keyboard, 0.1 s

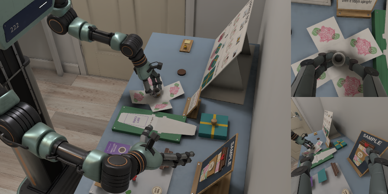R 15 802 634, 55 44 71, 74 13 -66, 126, tips 0 -75 146, 12 74 147, -12 74 147. L -21 1005 1076, 35 93 -12, -30 -1 -95, 24, tips 0 20 145, 12 -22 147, -12 -20 146. Base. Camera 1795, -4 69 72, 100 6 0

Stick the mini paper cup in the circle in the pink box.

L> x15
